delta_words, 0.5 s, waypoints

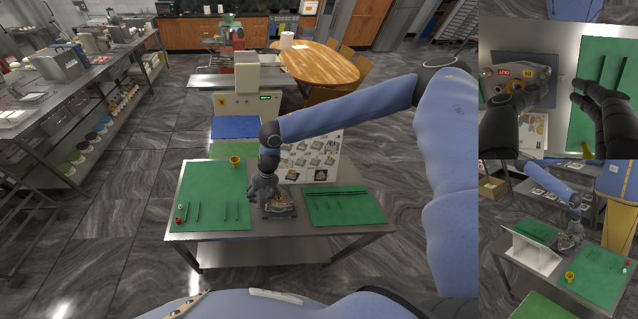R 103 702 413, 0 100 0, -100 0 -4, 42, tips 0 -30 176, 15 34 178, -15 33 178. Base. Camera 806, 0 73 68, 100 0 0

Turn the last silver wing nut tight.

R right 1 down 1 tipaway 0 open 7t500492501i500501500m500500500
